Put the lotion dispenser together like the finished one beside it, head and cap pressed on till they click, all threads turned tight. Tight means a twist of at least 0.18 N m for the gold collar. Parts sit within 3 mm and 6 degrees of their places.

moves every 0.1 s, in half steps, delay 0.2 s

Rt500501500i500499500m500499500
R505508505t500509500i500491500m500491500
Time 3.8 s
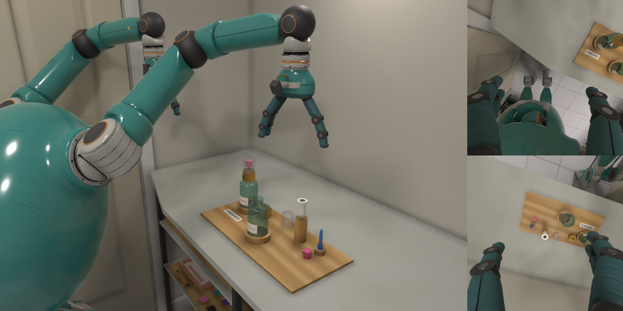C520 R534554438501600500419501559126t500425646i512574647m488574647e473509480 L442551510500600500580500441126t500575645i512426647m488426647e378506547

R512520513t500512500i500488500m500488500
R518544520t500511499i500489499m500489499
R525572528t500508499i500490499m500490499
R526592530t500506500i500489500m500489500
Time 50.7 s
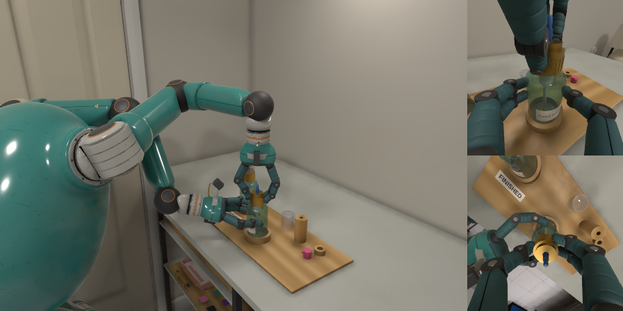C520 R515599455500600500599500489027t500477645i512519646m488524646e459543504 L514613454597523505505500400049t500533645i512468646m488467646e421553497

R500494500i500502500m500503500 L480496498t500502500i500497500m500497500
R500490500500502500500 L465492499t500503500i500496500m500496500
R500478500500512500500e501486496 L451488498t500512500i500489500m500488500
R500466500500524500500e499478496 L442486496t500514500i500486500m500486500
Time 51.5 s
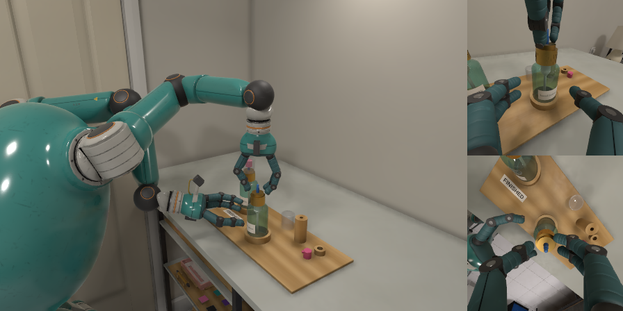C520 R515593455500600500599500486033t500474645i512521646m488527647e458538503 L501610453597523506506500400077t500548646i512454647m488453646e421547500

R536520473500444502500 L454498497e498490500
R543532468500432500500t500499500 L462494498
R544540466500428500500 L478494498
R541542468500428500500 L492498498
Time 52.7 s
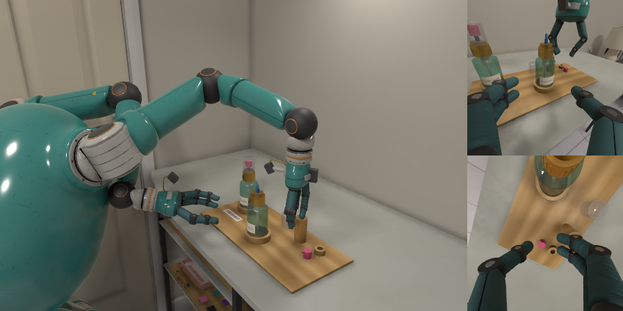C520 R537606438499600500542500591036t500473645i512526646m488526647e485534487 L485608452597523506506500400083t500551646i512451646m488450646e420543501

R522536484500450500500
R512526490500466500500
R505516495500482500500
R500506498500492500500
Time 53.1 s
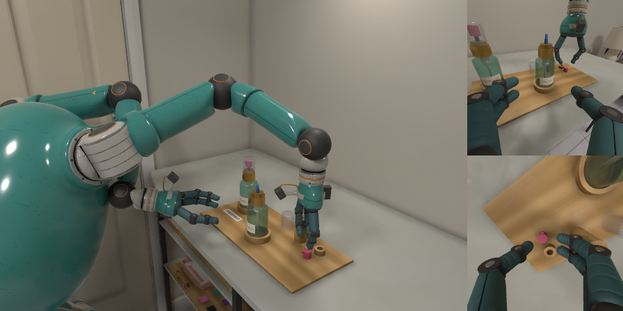C520 R544616432500600500493500600036t500473645i512526646m488526647e492537481 L485608452597523506506501400083t500551646i512451646m488450646e420542501

hold
hold
hold
hold
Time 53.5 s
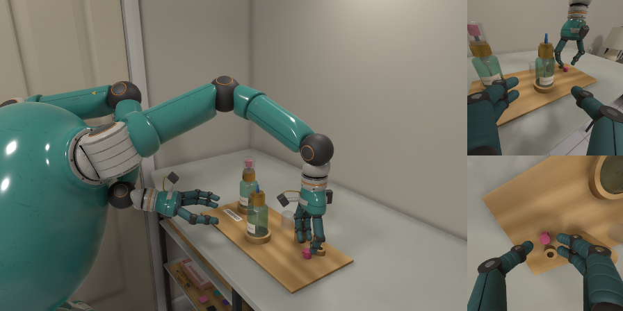C520 R545619431499600500481500598036t500473645i512526646m488526647e493538480 L485608452597523506506501400083t500551646i512451646m488450646e420543501

hold
R500512498t500504500i500496500m500495500
R499526496
R499528496t500504500m500495500
R500524500t500504500i500496500m500495500
R500514500t500504500m500495500
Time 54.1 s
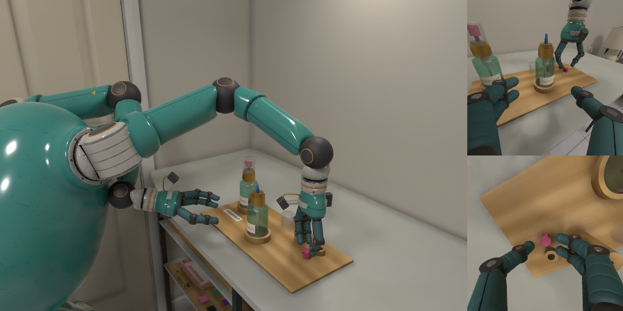C520 R545622431500600500481500598031t500475645i512523646m488523647e494539480 L485608452597523506506501400083t500551646i512451646m488450646e420542501

Rt500504500i500496500m500495500
Rt500504501i500496501m500495500
Rt500504501i500496501m500495500
Rt500505500i500496500m500495500
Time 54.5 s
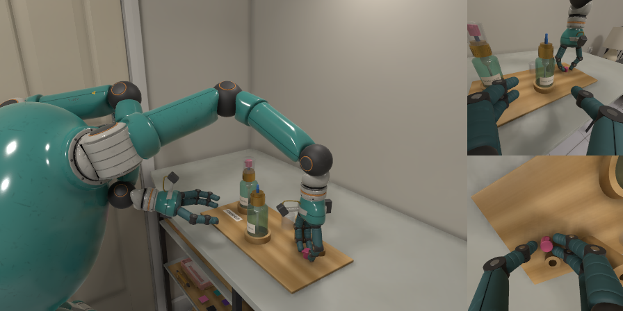C520 R545625431500600500481500598021t500480645i512520646m488518647e495541480 L485608452597523506506501400083t500551646i512451646m488450646e420542501

Rt500506500i500494500m500495500
Rt500501500i500494500m500499500
Rt500502499i500499499m500498499
R500498500t500508496i500496497m500494497
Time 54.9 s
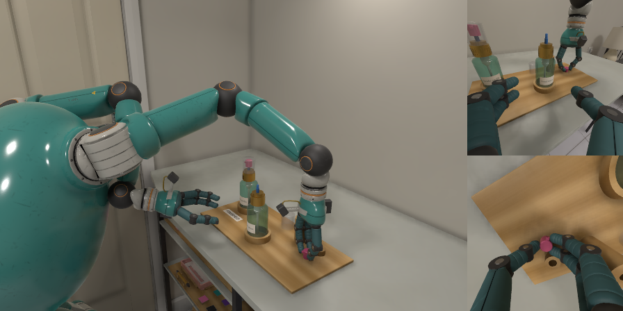C520 R545625431500600500481500598012t500484646i512515647m488513647e495541480 L485608452597523506506501400083t500551646i512451646m488450646e420542501

R500482500500498500500t500514494i500492496m500490496
R498460502500496500500m500491497
R490434508500490500500t500511496
R483418515500484500500i500491497m500491497
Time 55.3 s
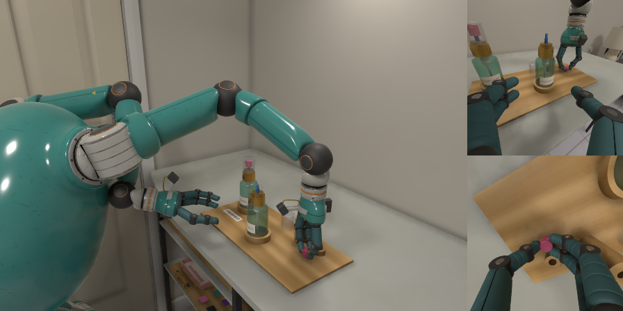C520 R545624431500600500480500598010t500486645i512514646m488512646e494540480 L485608452597523506506501400083t500551646i512451646m488450646e420543501

R471412523500480500500t500511495
R461414531500480500500t500512495i500490496m500490496
R452418537500480500500t500513494i500489496e436444524
R446424542500480500500t500515493i500488495m500489495
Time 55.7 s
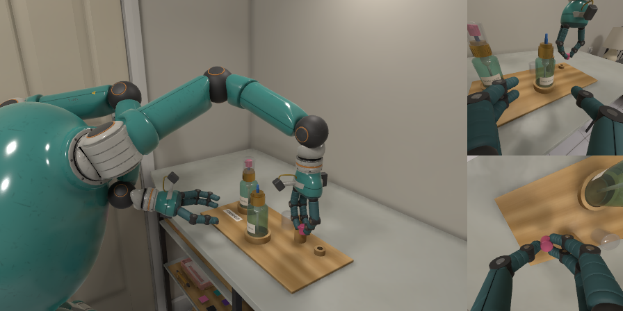C520 R542607434500600500470500595009t500486645i512514646m488511647e487530483 L485608452597523506506501400083t500551646i512451646m488450646e420542501

R442432545500480502500m500488495
R439438549500480502500
R439450549500482502500
R442462545502484502500e425476519
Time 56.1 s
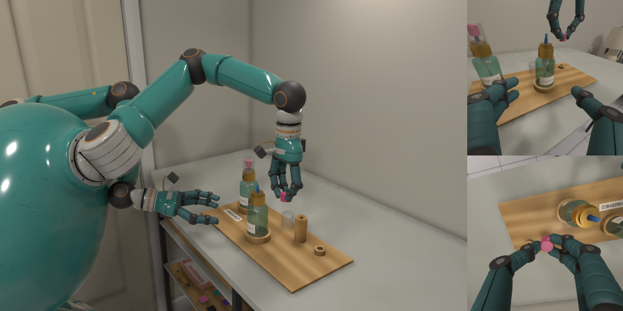C520 R530590443500600500455500589009t500487645i512514646m488511646e471520489 L485608452597522506506501400083t500551646i512451646m488450646e420543501

R456482534502488500500
R473498521500492500500
R488506510
R497504505500498502500
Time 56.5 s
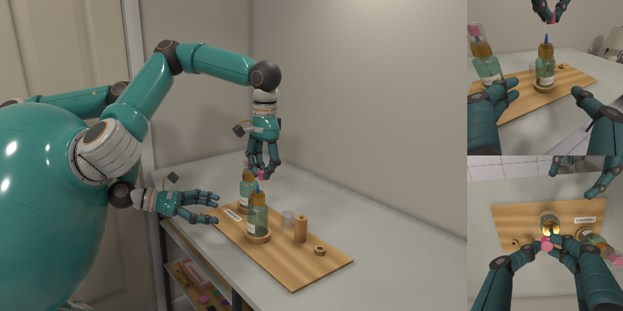C520 R518582452500600500445500583009t500487645i512514646m488511646e455515494 L485608452597522506506501400083t500551646i512451646m488450646e420543501

hold
R500500500
hold
hold
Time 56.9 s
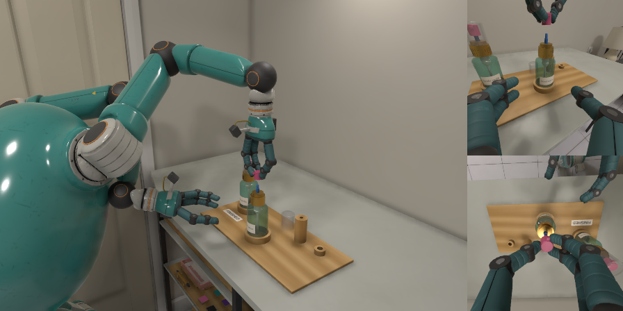C520 R516582454500600500443500582009t500487645i512514646m488511646e453516495 L485608452597523506506501400083t500551646i512451646m488450646e420543501

hold
R500506498506500499500
R498512498510500500500
R499516496510500502500
R498516498508502502500
R500516498
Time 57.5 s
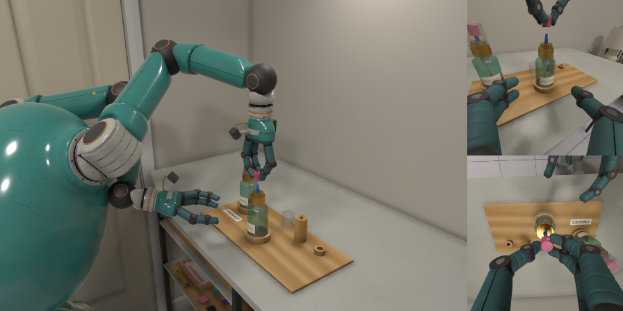C520 R516584454500600503443497582009t500487645i512514646m488511646e455515494 L485608452597523506506501400083t500551646i512451646m488450646e420543501

R500514498
R500510500
hold
hold
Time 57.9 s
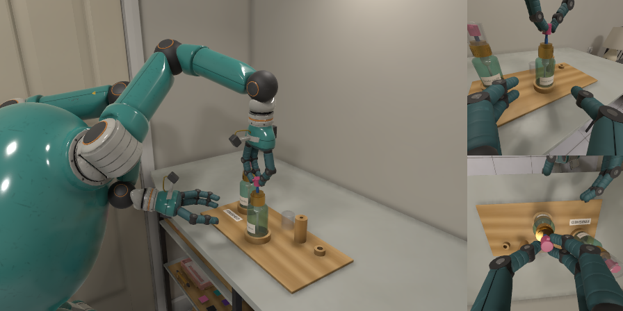C520 R516587453499600507444494582008t500487645i512514646m488511646e457515493 L485608452597523506506501400083t500551646i512451646m488450646e420543501

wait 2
R500512500t500522489i500481492m500482492
R500518500t500530482i500474487m500475487
R500522500t500531481i500473487
R500526500
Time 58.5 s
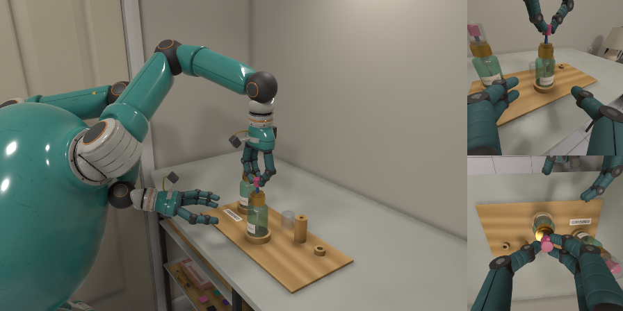C520 R516588453499600507444494582008t500487645i512514646m488510646e457515493 L485608452597523506506501400083t500551646i512451646m488450646e420543501

R500530500i500473487m500476487
R500528500t500532480m500475486
R498528500t500532479i500472486m500474486
R500526500t500533478i500471486m500473485
